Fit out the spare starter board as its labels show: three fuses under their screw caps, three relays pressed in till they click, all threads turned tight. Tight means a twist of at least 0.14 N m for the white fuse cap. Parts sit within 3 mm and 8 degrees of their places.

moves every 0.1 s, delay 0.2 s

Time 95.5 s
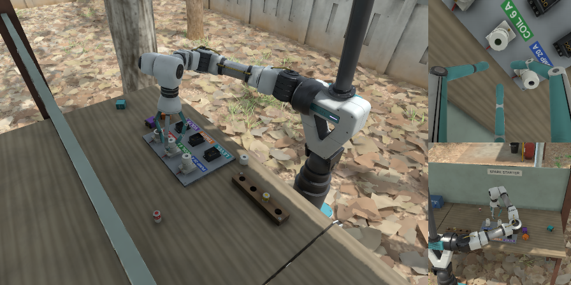C541 R458665438490599490587504451046t500471700i526514700m475515700e488620528

R505498457500457517500
R505499457501457518500
R505500456502457518500
R504501456503458519500
R504501456504459520500
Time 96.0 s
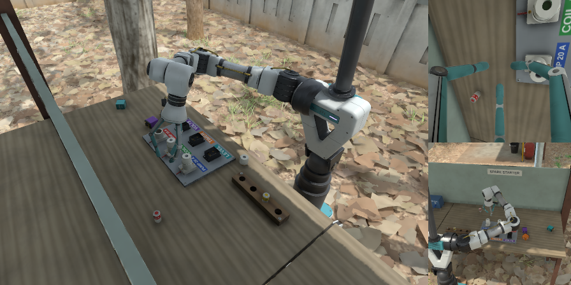C541 R459664422479596480597523504046t500471700i525515700m475515699e485619522

R504502457505459521500
R504502457506460522500
R504503458507460523500
R504504459508461524500e496498481
R503506460509462525500
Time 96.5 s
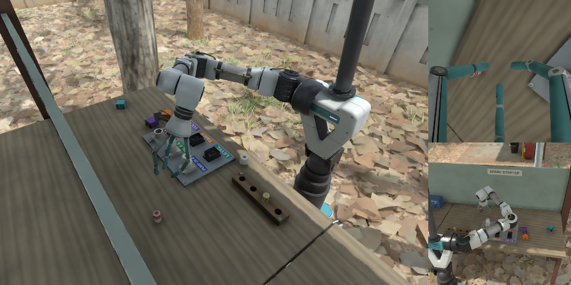C541 R460665402467589468565546561046t500471700i525515700m475515699e483619513

R503506461510463526500
R503507463511463526500
R502509466512465526500
R502510470512468526500
R501513476510473522500
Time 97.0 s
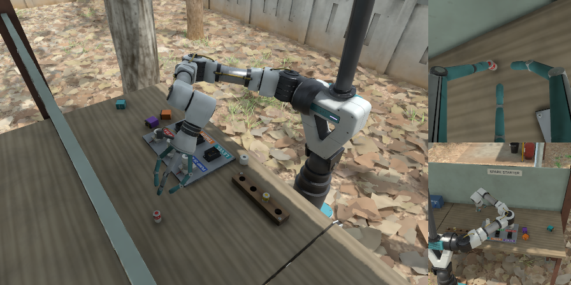C541 R460667387457581459513550586046t500471700i525515700m475515699e481618504

R500514482508480517500
R499511490505488511500
R500505495502494506500
hold
hold
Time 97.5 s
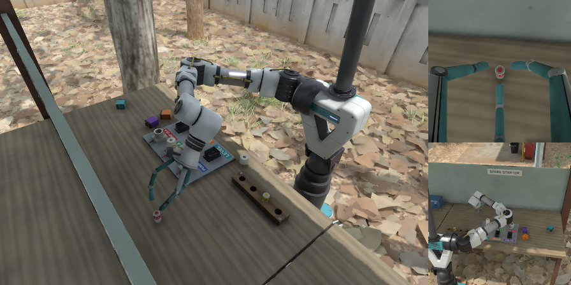C541 R459672377450573453467535588046t500471700i525515700m475515699e480620499

hold
hold
hold
R501499500
R501499501
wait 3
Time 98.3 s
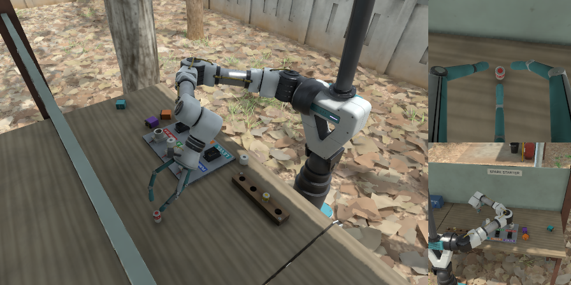C541 R459672377450572452466535587046t500471700i525515700m475515699e480620499

R500505498
R498512497
R497517496
R496519496e499507498
R496518495
R497517495
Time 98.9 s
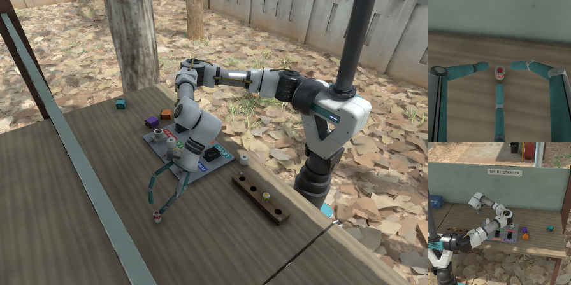C541 R458675376450572452466535587046t500471700i525515700m475515699e480621499

R498514496
R499510497
R500506498
hold
R501500500
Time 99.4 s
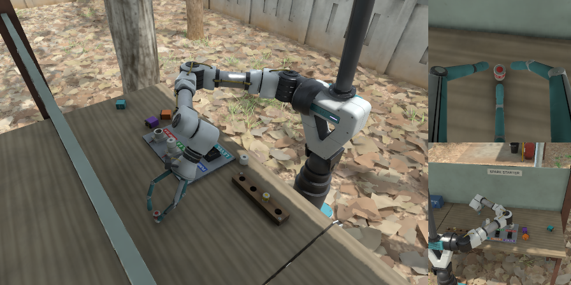C541 R456682374450572452466535587046t500471700i525515700m475515699e480624497

hold
hold
Rt500505500i495497500m504497500
hold
Rt500505500i495497500
Rt500505500i495497500m504498500
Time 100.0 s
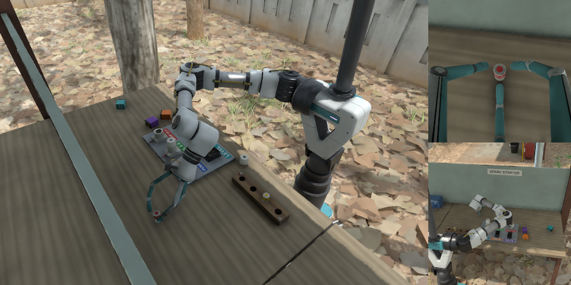C541 R456683374450572452466535587043t500472700i524514700m476514699e480624497

Rt500505500i496497500m504498500
Rt500505500i495497500m504498500
Rt500505500i495497500m504498500
Rt500505500i495497500m504498500
Rt500500499i500499499m504498500
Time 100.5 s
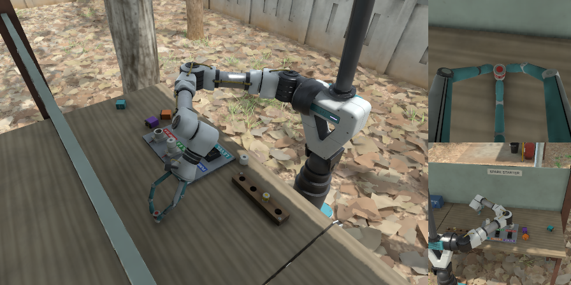C541 R456683374450572452466535587027t500480700i517510700m482510699e480624497

Rt500505498i493496497m504497498
Rt500513495i483490493m513492494
Rt500521493i475485489m521488491
R501494502t500522492i474483488m522487490
R500486505t500520493i475481488m521489492
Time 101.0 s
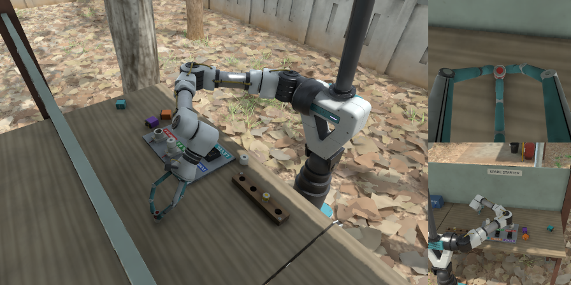C541 R456683374450572452466535587019t500484699i513509699m487507698e480624497

R499477516500501499500m520489492
R498472531501503498500i475480488
R496471547501506496500
R494472560502509495500i476479488
R493475569502511494500e515492555
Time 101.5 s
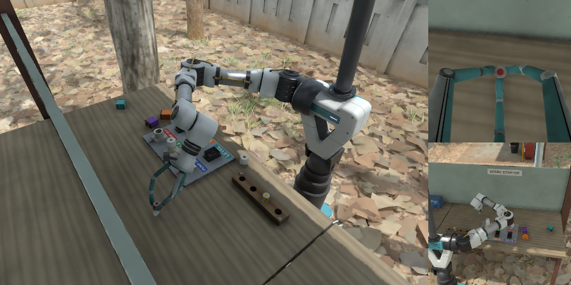C541 R455677381450573453468535588017t500485698i512510699m488507698e480622501

R492478573503512493500
R492480575503512493500
R493482575503513494500i477479488m520490492
R492483575503513494500
R493484575503514494500
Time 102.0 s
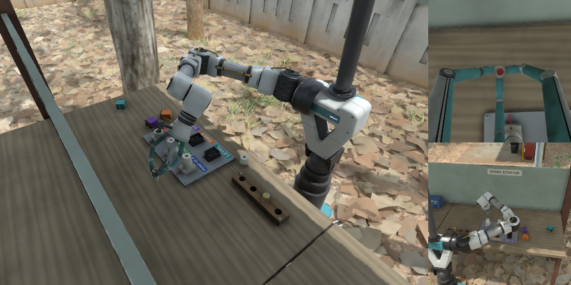C541 R451668409450579463485534593017t500485698i513509699m489507698e485619522

R492486575503514494500
R492487575503515495500
R492489576503515496500i477478488m519491492
R492490575503516496500
R492493574504517496500
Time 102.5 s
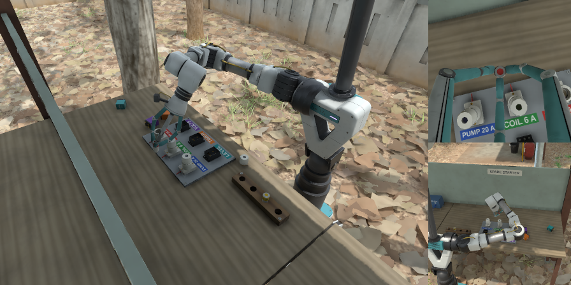C541 R446663441451584476506531595017t500485698i513509699m489507698e495621542

R493497570504518496500
R494503560504517497500
R496512545503514498500m517489493
R498514529502510498500
hold
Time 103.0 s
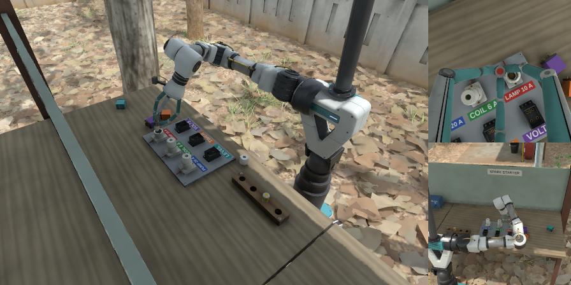C541 R443662468451587489527527593017t500485698i515508700m490508697e506625556

R501504506501503500500
R501500501
hold
Rt501519493i475479487m516490493
hold
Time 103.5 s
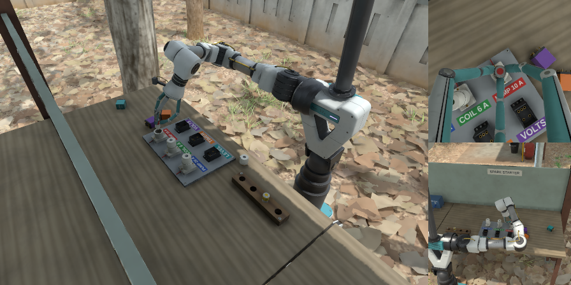C541 R442666476452587496536524590016t500485698i515508700m490507697e509626559

hold
R501502499501500497500t501519494m515490494
R500506499501500495500
R500509499t501519493m514490494
R500511499
R501512499
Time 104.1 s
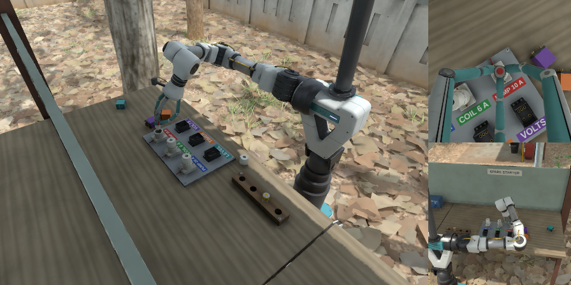C541 R442667476454589496537523590017t500484699i514508699m490507698e508626558

R501513499t501520493i475478486
R502513500
R502511500
R502509500t501520493m513491494
R501506500t501520493m513491495
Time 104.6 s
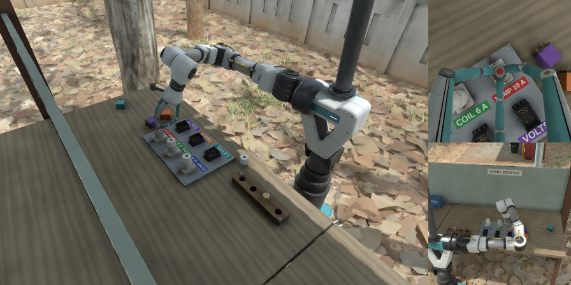C541 R441672476456590497537522590017t500484699i514508699m490507698e508627558

Rt501520493
Rt501520493
R502499499t501520493m513491495
R502499499t501520493m512491495
Rt501520493
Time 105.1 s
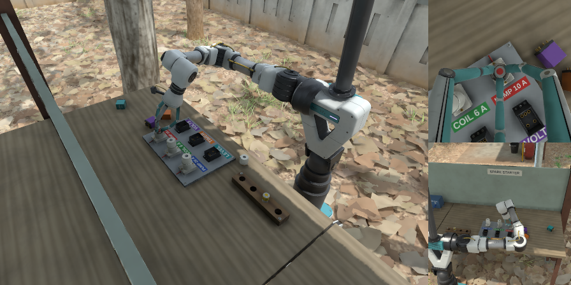C541 R441675476456590497537522590017t500484699i514508699m490507698e508627559

Rt502520493
Rt501510497i487489494m506496498
Rt500500499i500500501m500500501
Rt500499500i501500500m499500500
R501498500t500499500i501500500m498501500
R503492499t500499500i501500499m497501500
R508482497501498499500t500498500i501501499m497502500
R520475492503494497500t500491500i508505499m490505501
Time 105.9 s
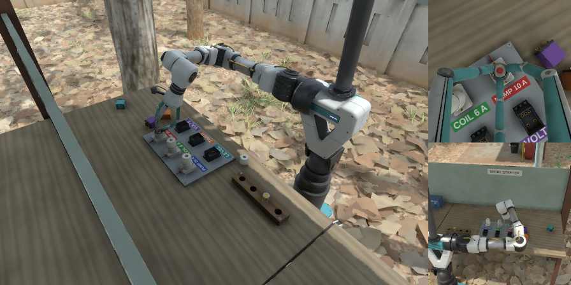C541 R441676476456590497537522590020t500482699i516509700m489507698e508627559

R536474485505489495500t500490500i509506500m489506501
R552478478507484492500m491505501
R564484473509481491500t500497501m495503501
R571489470509479490500
R574494469509478490500
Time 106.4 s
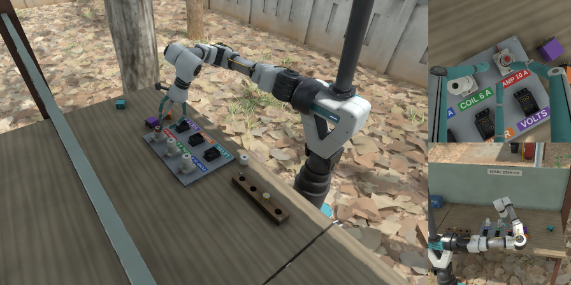C541 R451668472460592496529516594043t500472699i525514699m477513699e506626556

R576497469508478490500e483484480
R576500469507479489500
R576501469506479489500
R576503469506478489500
R575505469505478489500e478487463
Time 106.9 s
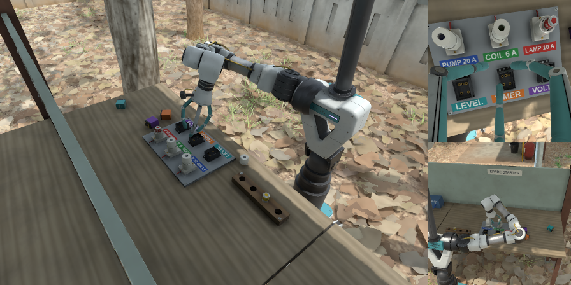C541 R481666461473596498500502600046t500471700i526515699m475515700e498621547

R575507469504477489500e479486459
R573509470504477489500
R569511472503476488500
R560515476502477489500
R546519482501481490500
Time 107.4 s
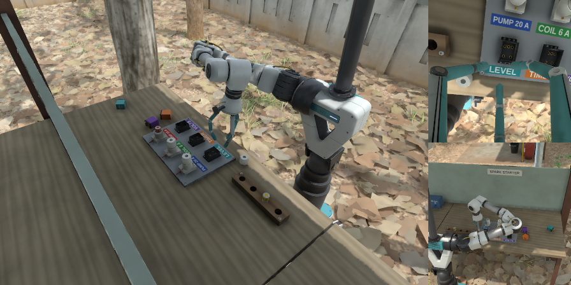C541 R509668450486599499472497596046t500471700i526515699m475515700e489614529

R530517488500486493500
R516511494
hold
R503501499500499499500
hold
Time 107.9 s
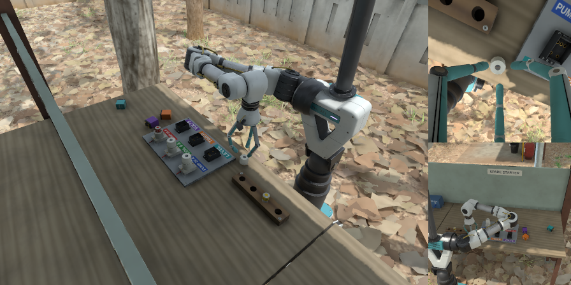C541 R531676442499600500446500584046t500471700i526515699m475515700e484615515

hold
hold
hold
R501504500
R501510500
R502514500
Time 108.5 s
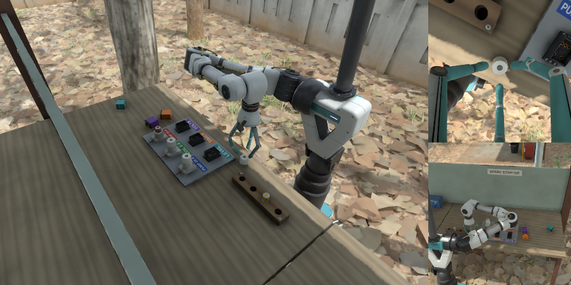C541 R531676442500600500445500584046t500471700i526515699m475515700e484615515

R502515500
R502515500
R501514500e501507506
R501512500e501505507
R501509499
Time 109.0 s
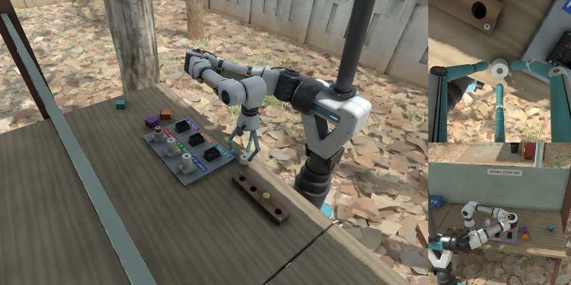C541 R531681442500600500445500584046t500471700i526515699m475515700e483618515

hold
hold
R502500500
hold
hold
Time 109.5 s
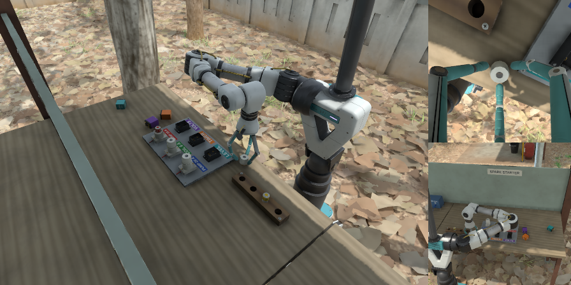C541 R531685442500600500445500584046t500471700i526515699m475515700e483619515

hold
Rt500504500i498499500m503498500
Rt500506500i496498500m505497500
Rt500506500i496498500
Rt500506500i496498500m505497500
Rt500506500i496498500m505497500
Rt500501500i496498500m501500500
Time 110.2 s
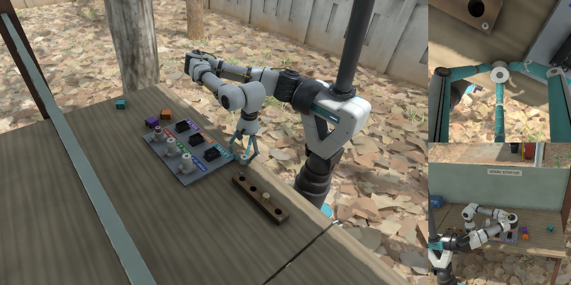C541 R531685442500600500445500584037t500476700i522513699m479512700e483619515

Rt500505498i496497499m505496498
Rt500513495i486491495m515490494
Rt500520493i477486491m525485490
Rt500521493i474485490m527484489
R501497500i474485489
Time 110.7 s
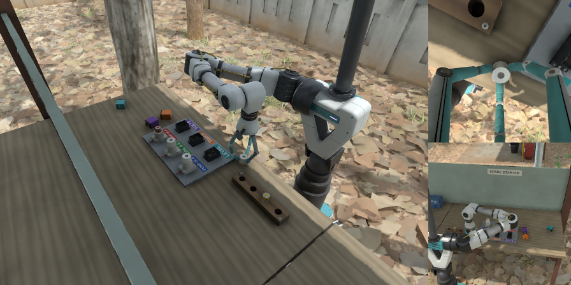C541 R531685442500600500445500584031t500480699i520512699m481511700e483619515

R499488500i473485489
R494477502
R480468508500497500500i473486489
R464464515500494500500
R447466522500490500500
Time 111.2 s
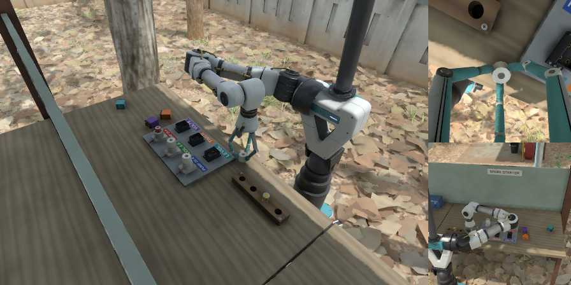C541 R530681442500600500445500584029t500481699i520511699m482511699e484618516

R436469527500486500500
R428474530500484501500e524508548
R425477531500483501500e522507540
R424481532501482501500e519506533
R424483532501481501500e515504524
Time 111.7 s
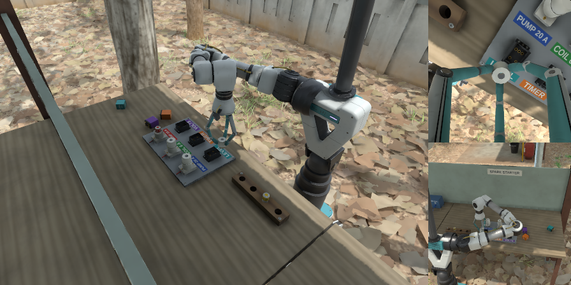C541 R506669451501600500432501574029t500481699i520512699m482511699e490620533

R424485532501481501500e511504517
R424486532500481501500
R424488531500480501500
R424489531500479502500t500519494m527485489
R426491530500478502500
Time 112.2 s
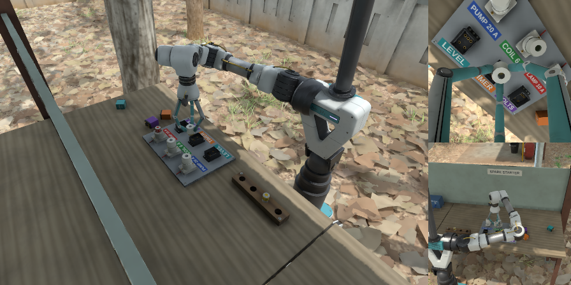C541 R474663463501600500416501554029t500481699i520512699m482511699e496621543

R430494529501478502500
R442501524501480501500
R456506518501483501500
R474506510
R488503504500494502500
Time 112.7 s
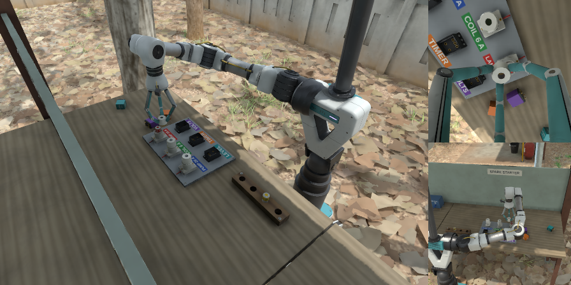C541 R445661475501600500404501528029t500481699i520512699m482511699e495621541

hold
Rt500518494i472487489m528486489
hold
hold
hold
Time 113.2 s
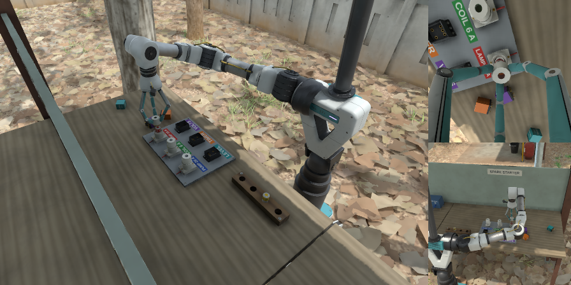C541 R440663476500600500402500520029t500481699i520512699m482511699e494621540

R504503500501500501500
R505508500501500502500
R505512500
R503513500
R502513500
R502513500
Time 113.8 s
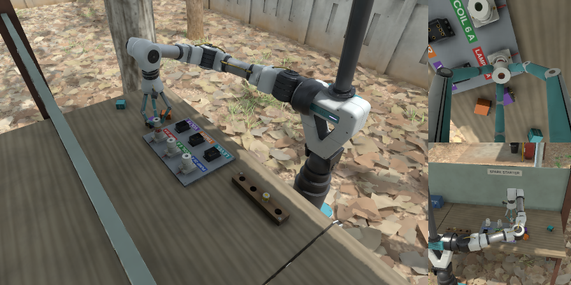C541 R441665476499600501402498520029t500482698i519512699m482511699e495622541

R502512500
R501511500
R501508499
R501505499500502500500
R502502499500513500500e500498500
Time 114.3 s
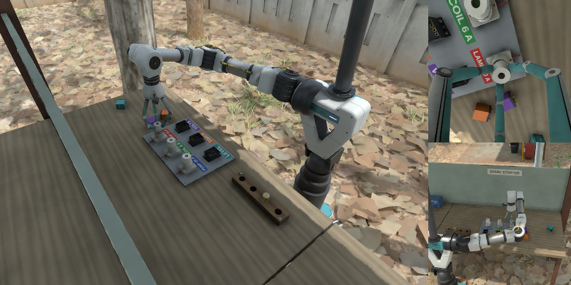C541 R441671477498600501402498520029t500482698i519512699m482511699e495624543

R502500500500526500500
R501500499500543500500
R501500499500557500500
R501500499500565500500
R501500499500569500500
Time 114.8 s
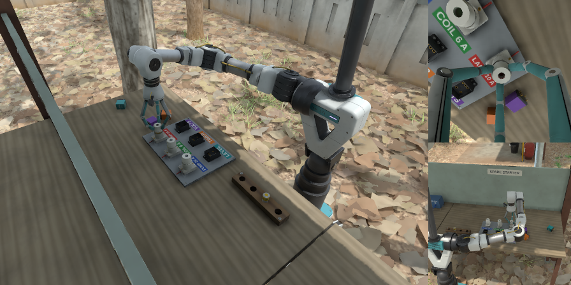C541 R441672476499600501413498550029t500482698i520512699m482511699e495624543

R501500499500570500500t500517495i471488488m528487488
R500500499500570500500e498498497
R500500500500570500500
R500499500500571500500
R500499500500571500500
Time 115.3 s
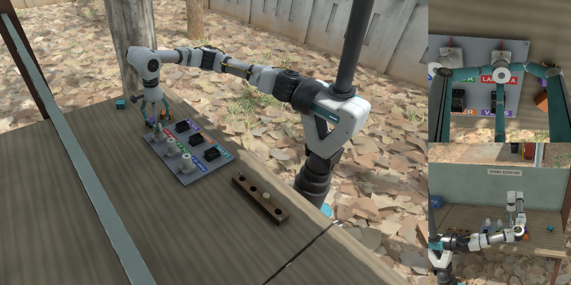C541 R441672475500600502491498600029t500482698i520512699m483511699e495624542

R500499501500571500500i470490489m527487489
R500499501500570500500
R501499501500570500500
R501499502500570500500e502499503
R501499502500571500500
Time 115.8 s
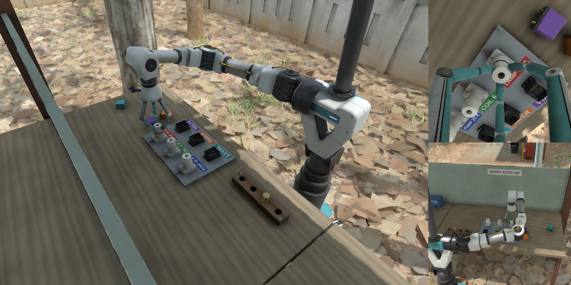C541 R440673475502600501578498563029t500481699i520512699m483511699e494624541

R501499502500571500500
R502499502500571500500i469489488
R502499502500570500500
R503499502500570500500
R503499502500570500500
